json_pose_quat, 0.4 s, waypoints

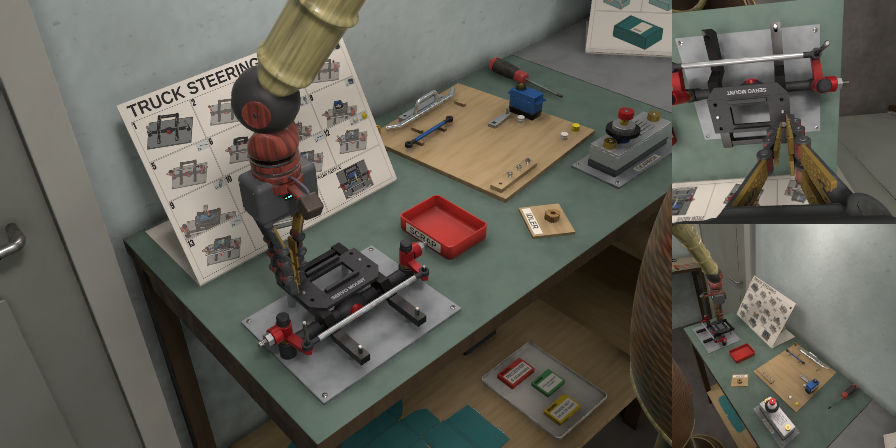R 488 447 957, 0 0 -100, -5 100 0, 7. Base. Camera -200 773 1621, 68 -40 -61, -55 -83 -7
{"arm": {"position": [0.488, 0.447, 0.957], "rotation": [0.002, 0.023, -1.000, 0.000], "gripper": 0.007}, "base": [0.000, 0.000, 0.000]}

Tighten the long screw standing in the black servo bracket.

{"arm": {"position": [0.488, 0.447, 0.955], "rotation": [0.003, -0.077, -0.997, 0.000], "gripper": 0.000}, "base": [0.001, 0.000, 0.000]}
